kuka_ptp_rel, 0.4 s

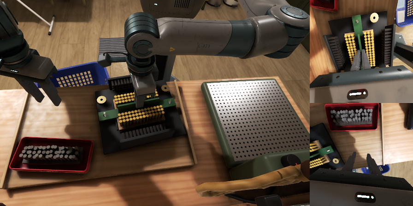R joints 100 56 -92 99 -84 95 -128, 603 -375 114, 0 0 -100, -16 -99 0, 43. L joints 96 3 -90 86 96 -91 11, 577 -104 93, 0 0 -100, -95 -31 0, 5. Torso joints 695. Base. Camera 886 -91 590, -53 7 -85, -3 99 10

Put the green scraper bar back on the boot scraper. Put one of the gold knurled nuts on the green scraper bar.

R: PTP_REL {A1 -0.15, A2 -0.66, A3 0.27, A4 1.86, A5 0.27, A6 -0.12, A7 1.06}
L: PTP_REL {A1 -0.04, A2 0.05, A3 0.03, A4 0.11, A5 -0.06, A6 0.11, A7 0.07}
L: GRIP(20.4)
